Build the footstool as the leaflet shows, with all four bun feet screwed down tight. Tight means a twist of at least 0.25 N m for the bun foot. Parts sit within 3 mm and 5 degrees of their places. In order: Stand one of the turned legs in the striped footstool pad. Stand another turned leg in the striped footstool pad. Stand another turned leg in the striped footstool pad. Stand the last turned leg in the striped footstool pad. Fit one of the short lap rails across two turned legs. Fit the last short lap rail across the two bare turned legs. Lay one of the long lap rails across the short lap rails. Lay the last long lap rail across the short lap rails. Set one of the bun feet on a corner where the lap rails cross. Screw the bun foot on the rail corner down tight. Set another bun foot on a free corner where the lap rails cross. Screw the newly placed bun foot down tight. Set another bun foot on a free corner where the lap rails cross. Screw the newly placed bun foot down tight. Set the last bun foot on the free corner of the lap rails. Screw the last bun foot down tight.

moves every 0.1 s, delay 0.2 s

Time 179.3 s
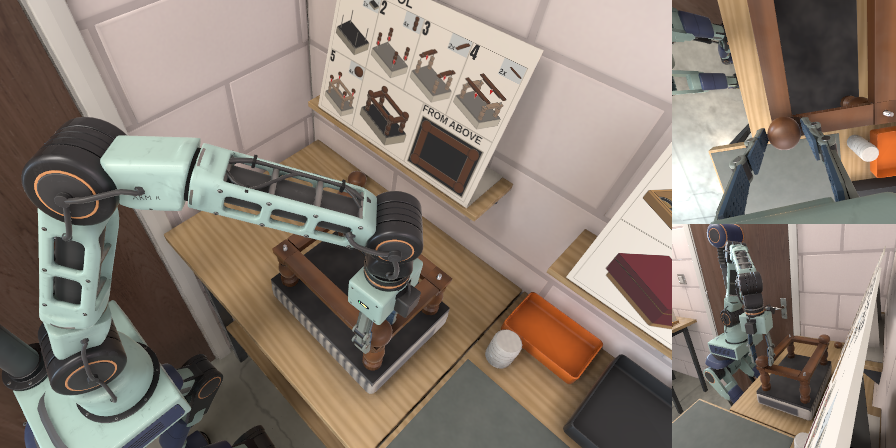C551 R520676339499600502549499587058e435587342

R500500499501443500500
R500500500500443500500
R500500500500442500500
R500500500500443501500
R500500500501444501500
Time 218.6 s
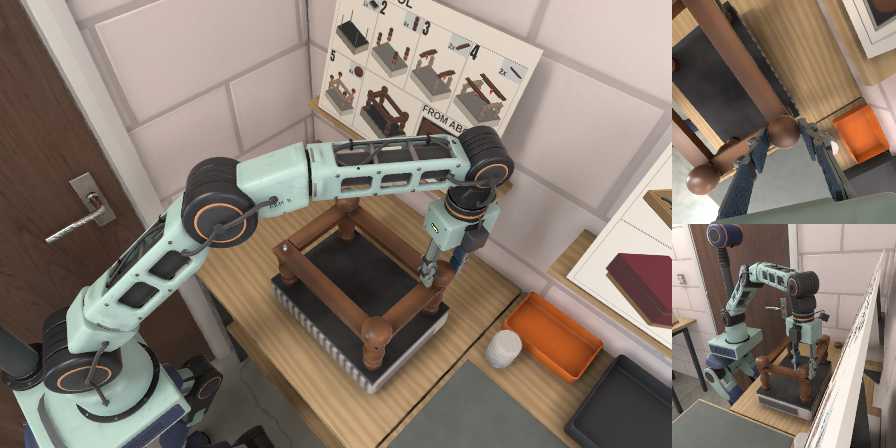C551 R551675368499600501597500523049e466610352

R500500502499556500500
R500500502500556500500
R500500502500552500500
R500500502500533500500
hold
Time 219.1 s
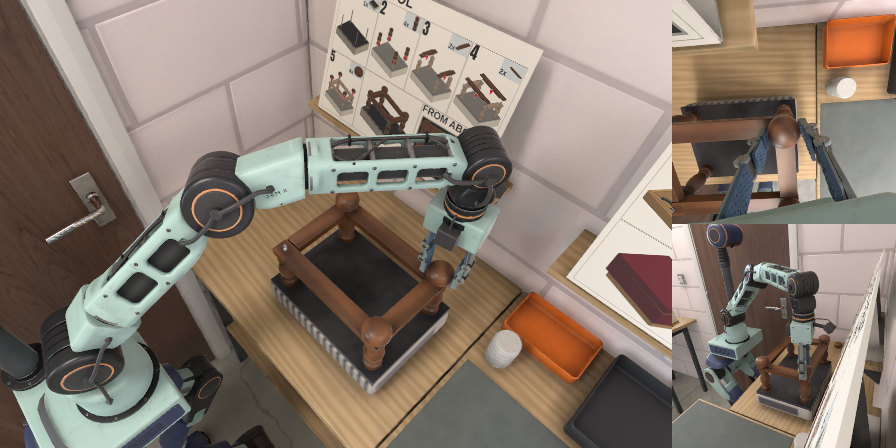C551 R551675368500600501568501427049e465611356

hold
R500500502500500499500
hold
hold
R500500500500500500500
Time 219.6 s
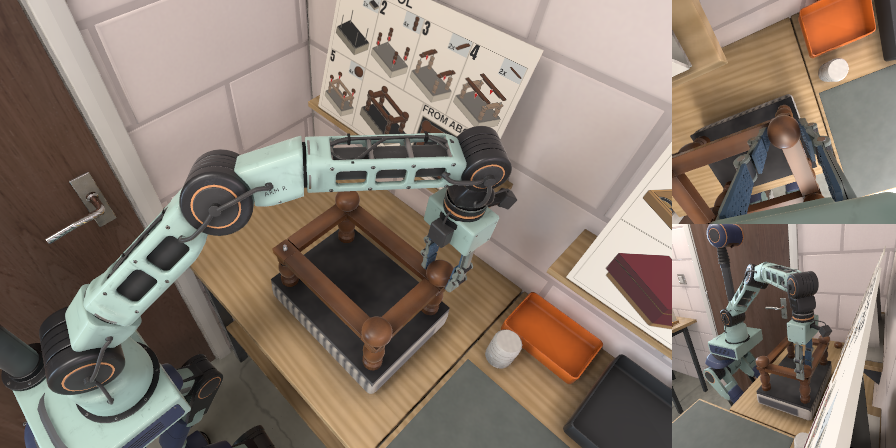C551 R551675368500600501560501420049e465611356

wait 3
R500500501499487500514
R500500501498473499509
R500500501499460499500
R499499500500450500500
R500500499500445500500
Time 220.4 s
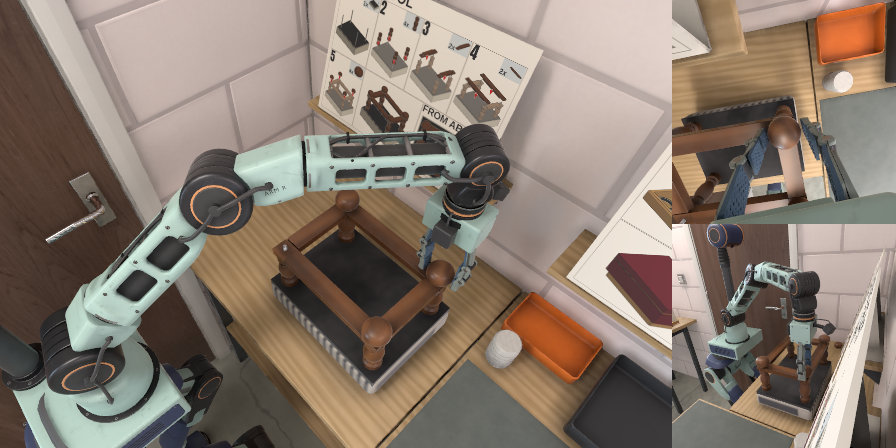C551 R551675368501600500585499447058e464610356

R500500500501444500500
R500500500501444501500
R501500500500444501500
R500500501500444500500
R499500500501445500500
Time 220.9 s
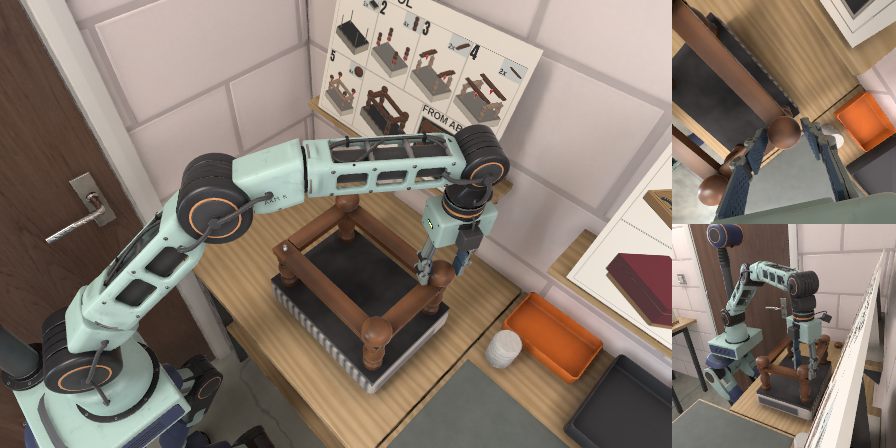C551 R551675368501600500587499549058e465609351

R500500499501445501500
R501500499500444501500
R500501500500444500500
R499500501501444500500
R500500500501444501500
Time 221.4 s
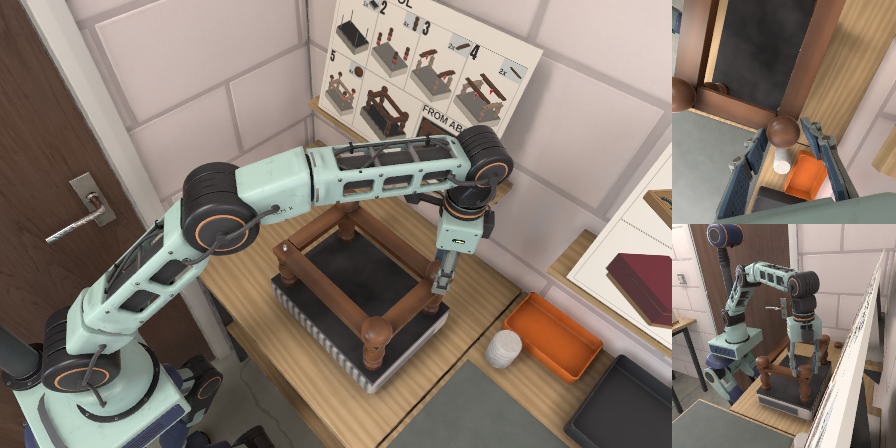C551 R551675368500600501500499600058e466608346

R500500500500445501500
R500500500500444500500
R500500500501444500500
R500500500501444500500
R501500500500444500500
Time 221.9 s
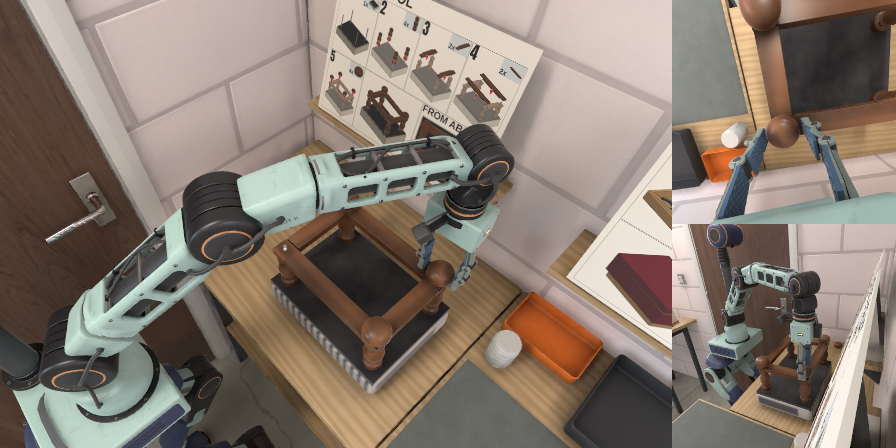C551 R551675368499600500412499547058e468609342

R500499500500444500500
R500500500500448501500
R500500500500468501500
R500500500500489500500
hold
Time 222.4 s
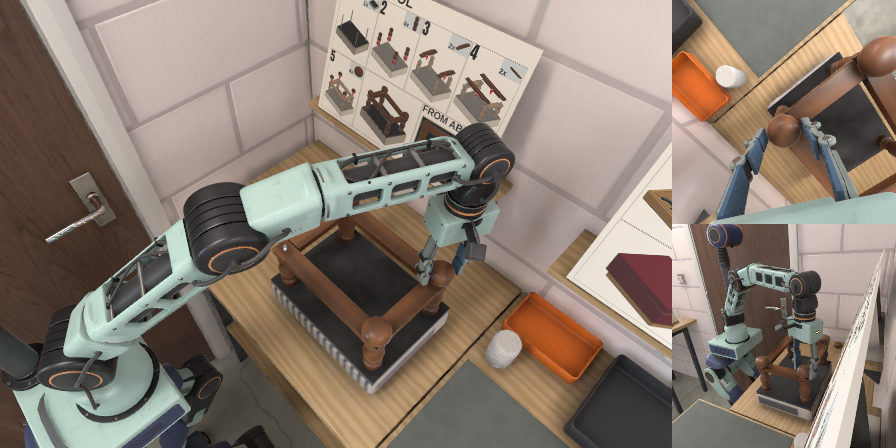C551 R551675368499600499409499458058e470610340

hold
R500500500500512499460
R500500500500525498460
R500500500500539498460
R500500500500550499460
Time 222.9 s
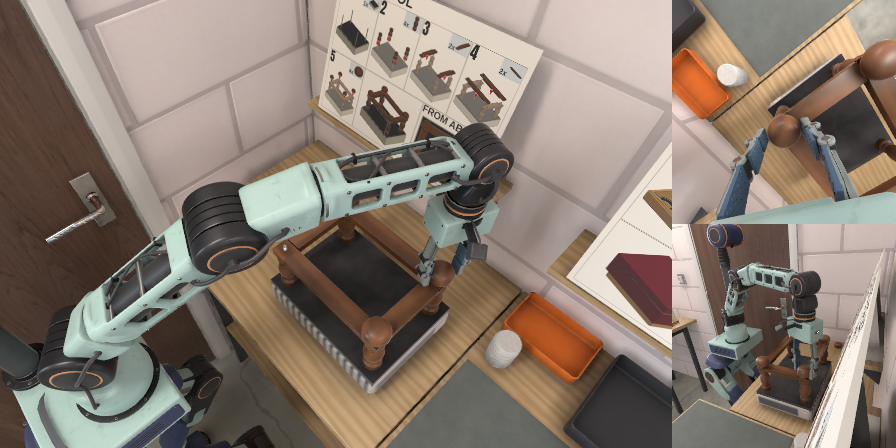C551 R551675368500600499403500475050e468609340

R500500500499555500490
R500500500499557500490
R499500500499556499490
R499500500499556499500
R499500500499556499500
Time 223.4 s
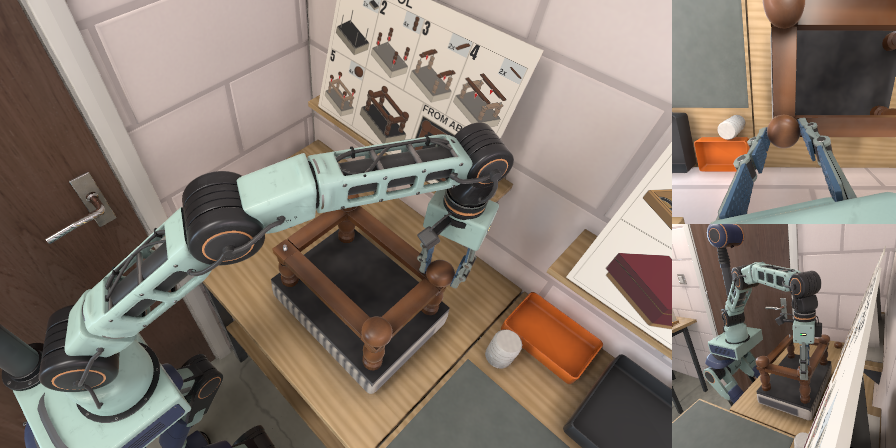C551 R552675368500600499428500570049e468609344

R499500501499556499500
R499500501499556499500
R499500501498556500500
R499500501498556500500
R499500502498556500500
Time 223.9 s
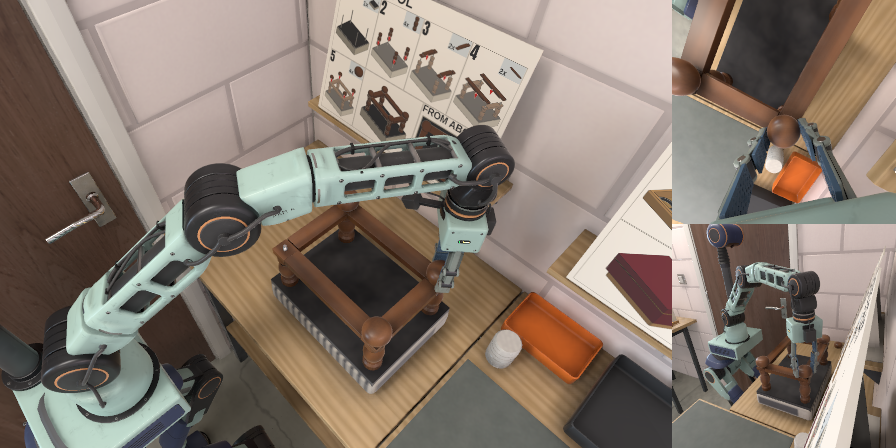C551 R552675368499600500527500596049e467610348

R499500502499556500500
R499500502499555500500
R499500502499556500500
R499500502499556500500
R499500502499557500500
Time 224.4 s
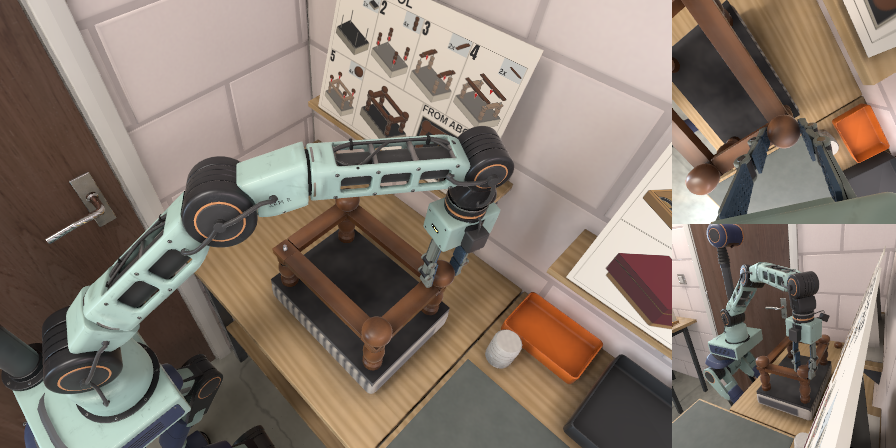C551 R551675368500600501599500513049e466610352

R499500502499556500500
R500500502500556500500
R500500502500553500500
R500500502500533500500
hold
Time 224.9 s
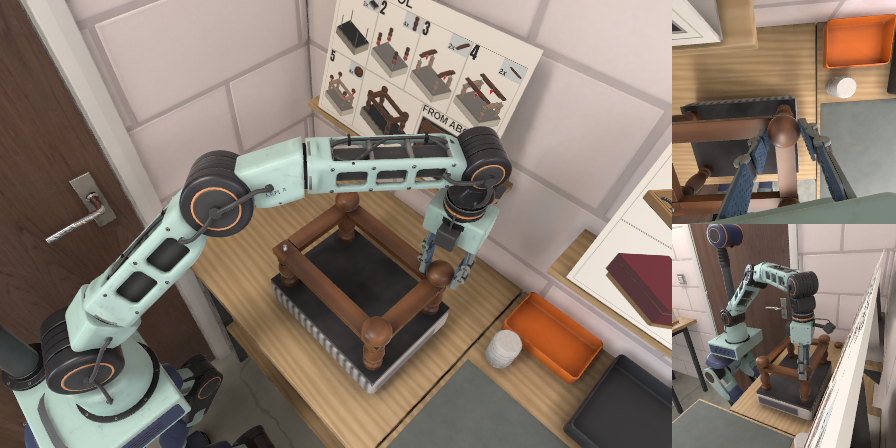C551 R551676368500600501568501427049e465611356

hold
hold
R500500502499488499514
R500500502498474499509
R500500502499459499500
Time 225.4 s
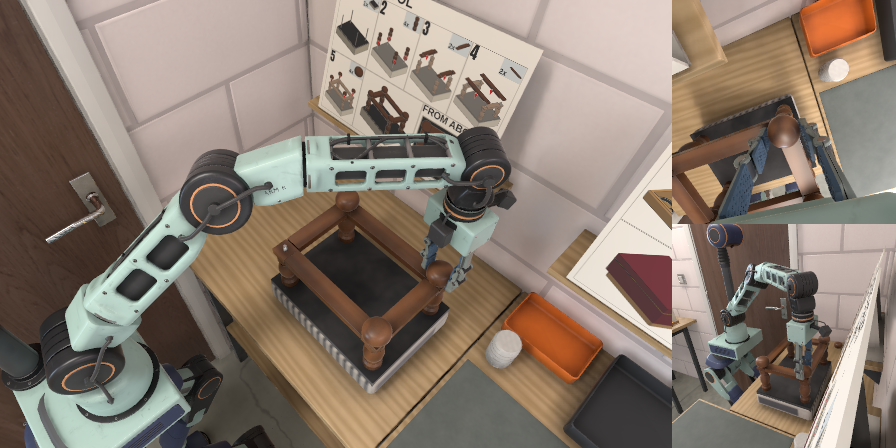C551 R551676368500600501566500424050e464610357

R501500499500449500500
R501500499500445500500
R500500500501443500500
R499500500501443501500
R500500500500445501500
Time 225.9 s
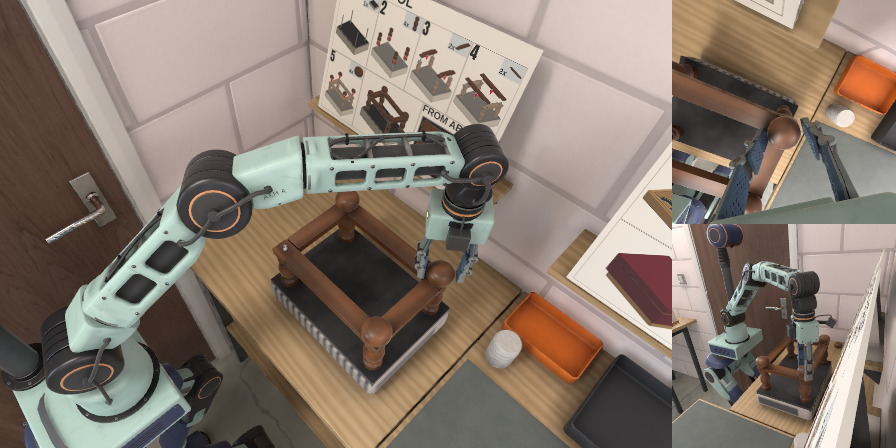C551 R551676368501600500600499508058e464609353

R501501500500445500500
R500500500501443500500
R499500500501444501500
R500500500500445501500
R500500500500445500500
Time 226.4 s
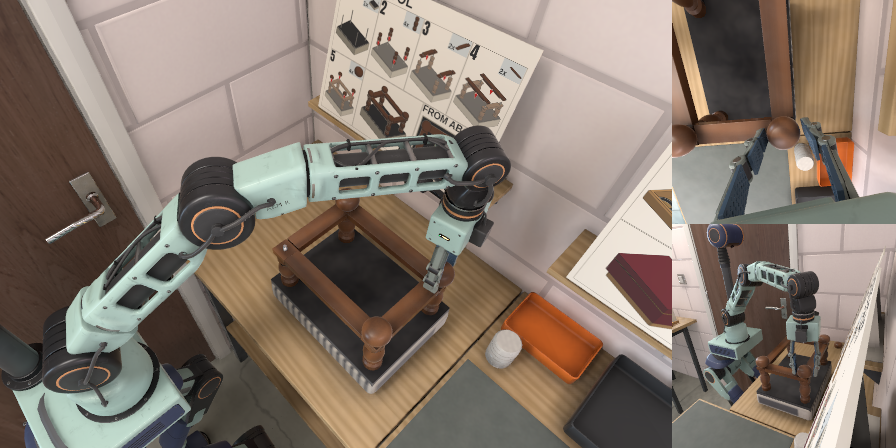C551 R551676368500600501541499591058e466608348

R500500500501444500500
R500500500500444501500
R500501500500444501500
R500500500501444500500
R500499500501445500500
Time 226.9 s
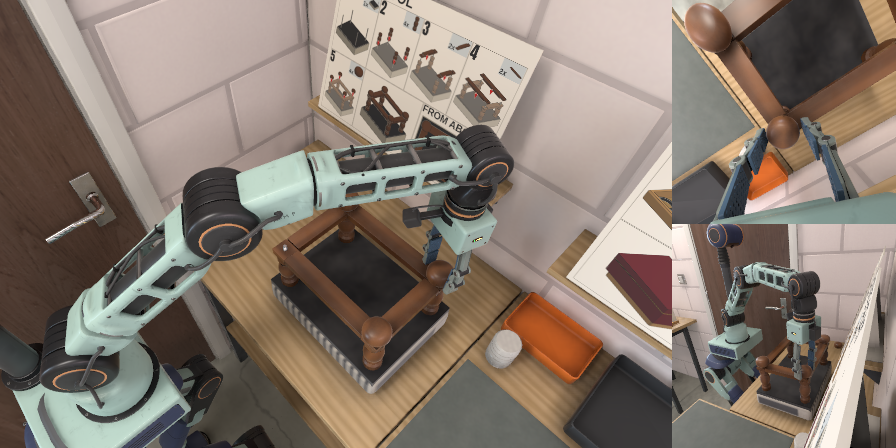C551 R551676368499600500440499580058e468609344

R500500500500445500500
R500501500500444500500
R500500500500444501500
R500499500500448501500
R500500500501469500500
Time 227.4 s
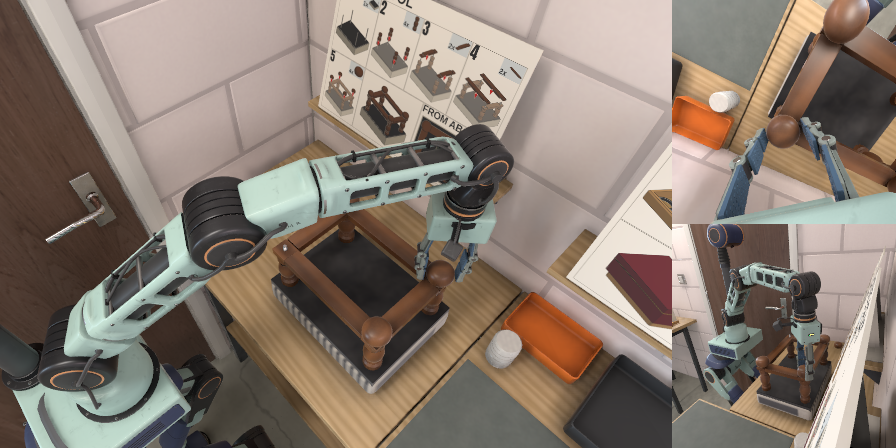C551 R551676368499600499401499486058e469610341

R500500500501489500500
hold
hold
R500500500500512499460
R500500500500525498460
